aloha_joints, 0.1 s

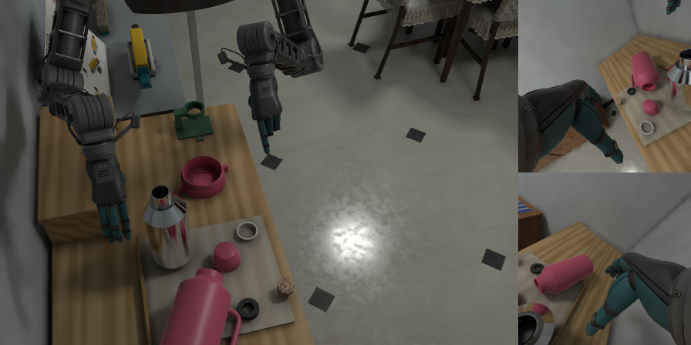R joints 45 22 -22 86 23 -86 18, 681 -243 345, 0 0 -100, 100 0 0, 96, tips 15 -12 123, 21 106 124, 4 106 125, -13 107 122. L joints 30 13 -30 119 7 -106 33, 519 102 347, 0 0 -100, -100 0 0, 72, tips 15 12 123, 15 -105 124, 6 -44 75, -10 -40 66. Torso joints 485. Base. Camera 1416 -130 1263, -64 16 -75, 24 97 0
[0.515, 0.222, -0.519, 2.072, 0.130, -1.845, 0.583, 0.75, 0.015, 0.012, 0.123, 0.015, -0.105, 0.124, 0.006, -0.044, 0.075, -0.010, -0.040, 0.066, 0.784, 0.376, -0.379, 1.495, 0.400, -1.494, 0.322, 1.00, 0.015, -0.012, 0.123, 0.021, 0.106, 0.124, 0.004, 0.106, 0.125, -0.013, 0.107, 0.122, 0.485, 0.000, 0.000, 0.000]

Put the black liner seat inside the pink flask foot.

[0.515, 0.222, -0.519, 2.073, 0.130, -1.846, 0.583, 0.74, 0.015, 0.012, 0.123, 0.016, -0.106, 0.124, 0.006, -0.043, 0.075, -0.010, -0.040, 0.066, 0.783, 0.376, -0.379, 1.497, 0.401, -1.496, 0.323, 1.00, 0.015, -0.012, 0.123, 0.021, 0.106, 0.124, 0.004, 0.106, 0.125, -0.013, 0.107, 0.122, 0.485, 0.057, 0.000, -0.001]
